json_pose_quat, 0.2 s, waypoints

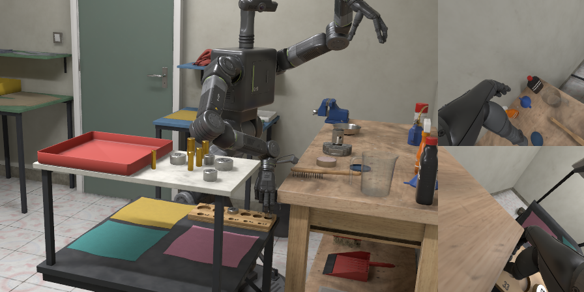R 305 -307 58, 1 0 -100, 46 -89 0, 19, tips 16 29 124, 24 64 125, 5 61 125, -10 43 56, -22 42 51. L 504 -10 680, 0 0 -100, -100 0 0, 96, tips 15 12 123, 21 -106 124, 4 -106 125, -13 -107 122, -28 -104 102. Base. Camera 1168 -1948 767, -54 81 -25, 83 56 3
{"right": {"position": [0.305, -0.307, 0.058], "rotation": [0.002, 0.971, 0.239, 0.003], "gripper": 0.019, "thumb": [0.016, 0.029, 0.124], "index": [0.024, 0.064, 0.125], "middle": [0.005, 0.061, 0.125], "ring": [-0.010, 0.043, 0.056], "little": [-0.022, 0.042, 0.051]}, "left": {"position": [0.504, -0.010, 0.680], "rotation": [0.000, 0.707, -0.707, -0.003], "gripper": 0.096, "thumb": [0.015, 0.012, 0.123], "index": [0.021, -0.106, 0.124], "middle": [0.004, -0.106, 0.125], "ring": [-0.013, -0.107, 0.122], "little": [-0.028, -0.104, 0.102]}, "base": [0.000, 0.000, 0.000]}

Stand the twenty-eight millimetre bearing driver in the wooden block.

{"right": {"position": [0.295, -0.309, 0.059], "rotation": [0.001, 0.972, 0.233, 0.003], "gripper": 0.004, "thumb": [0.017, 0.047, 0.119], "index": [0.022, 0.054, 0.122], "middle": [0.006, 0.053, 0.121]}}
